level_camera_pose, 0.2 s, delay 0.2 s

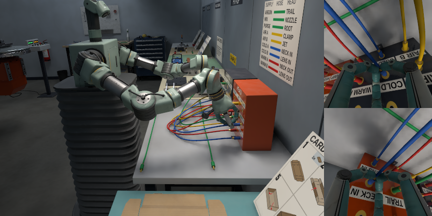R 281 455 968, 44 90 4, 9 -9 99, 3, tips 0 -15 133, 2 3 132, -7 7 131. L 304 453 1304, 44 89 -11, -2 13 99, 3, tips 0 14 135, 6 -3 131, -4 -7 132. Camera 553, -2 35 94, 100 5 0
R570614492544590504509491599003t500500500i500500500m500500500 L576613576544589489498513599003t500500500i500500500m500500500

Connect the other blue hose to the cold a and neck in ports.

R575613491554584504508490599010t500519486i479486477m519486481 L581612576555583489497515599011t500479483i480512480m519516479
